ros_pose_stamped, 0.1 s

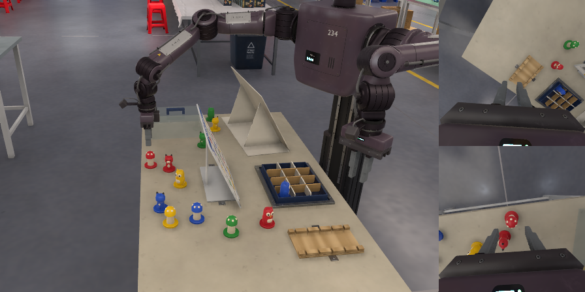R 559 -437 120, -1 0 -100, -54 -84 1, 56. L 437 382 313, 0 0 -100, 5 -100 0, 20. Base. Camera 1274 845 840, -57 -68 -46, -78 63 3
right_pose: {position: {x: 0.5592, y: -0.4365, z: 0.1201}, orientation: {x: 0.959, y: -0.284, z: -0.002, w: 0.002}}
right_gripper: {position: 0.0561}
left_pose: {position: {x: 0.4367, y: 0.3815, z: 0.3128}, orientation: {x: 1.000, y: 0.025, z: -0.002, w: 0.002}}
left_gripper: {position: 0.0202}
base: {forward: 0.0000, left: 0.0000, turn_left: 0.000}

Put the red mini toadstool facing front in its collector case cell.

right_pose: {position: {x: 0.5586, y: -0.4365, z: 0.1162}, orientation: {x: 0.959, y: -0.284, z: -0.002, w: 0.002}}
left_pose: {position: {x: 0.4369, y: 0.3813, z: 0.3128}, orientation: {x: 1.000, y: 0.025, z: -0.001, w: 0.002}}
base: {forward: 0.0000, left: -0.0001, turn_left: 0.000}
